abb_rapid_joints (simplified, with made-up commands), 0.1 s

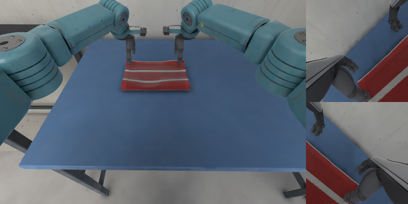R joints 107 7 -93 38 -107 61 -142, 768 -111 60, -5 1 -100, 100 -2 -5, 70, tips 15 4 125, 21 89 125, 4 90 125. L joints 105 3 -89 32 71 -60 33, 771 97 57, -5 0 -100, -100 2 5, 71, tips 15 -3 125, 21 -90 125, 4 -89 125. Torso joints 161. Base. Head 0 50. Camera 213 0 407, 64 0 -77, 0 -100 0
T_ROB_R: MoveAbsJ [107.2,6.5,-93.5,38.1,-106.7,60.7,-141.6], v10, fine, tool0;
T_ROB_R: g_MoveTo 70.4;
T_ROB_R: Set_thumb [15.3,4.1,124.6];
T_ROB_R: Set_index [21.2,89.3,125.3];
T_ROB_R: Set_middle [4.0,89.6,125.2];
T_ROB_L: MoveAbsJ [105.5,2.7,-89.1,32.1,71.3,-60.4,33.0], v10, fine, tool0;
T_ROB_L: g_MoveTo 70.9;
T_ROB_L: Set_thumb [14.7,-3.4,124.8];
T_ROB_L: Set_index [21.2,-89.6,125.4];
T_ROB_L: Set_middle [3.7,-89.1,125.0];
Set_torso [160.7];
Set_base [0.0,0.0,0.0];
Set_head [0.0,50.0];

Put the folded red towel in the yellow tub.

T_ROB_R: MoveAbsJ [106.9,6.8,-93.8,38.9,-107.3,60.2,-140.7], v40, fine, tool0;
T_ROB_R: g_MoveTo 70.1;
T_ROB_R: Set_thumb [15.1,3.3,124.0];
T_ROB_R: Set_index [21.2,89.9,125.2];
T_ROB_R: Set_middle [4.2,89.7,125.0];
T_ROB_L: MoveAbsJ [105.1,2.8,-89.2,32.1,70.8,-59.9,33.4], v30, fine, tool0;
T_ROB_L: Set_thumb [14.8,-3.3,124.6];
T_ROB_L: Set_index [21.2,-89.6,125.1];
T_ROB_L: Set_middle [3.8,-88.6,125.4];
Set_base [-0.1,-0.1,0.0];
